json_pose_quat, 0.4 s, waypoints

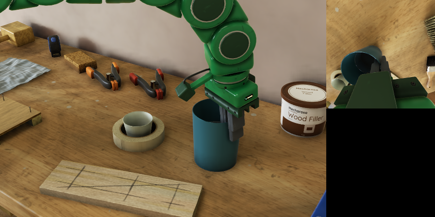R 754 404 93, 7 16 -98, 78 -63 -4, 8. Camera 851 -266 531, -29 82 -50, 95 32 -3
{"arm": {"position": [0.754, 0.404, 0.093], "rotation": [0.056, -0.899, -0.428, -0.069], "gripper": 0.008}}

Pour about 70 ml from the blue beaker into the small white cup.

{"arm": {"position": [0.751, 0.403, 0.104], "rotation": [0.056, -0.902, -0.423, -0.067], "gripper": 0.005}}
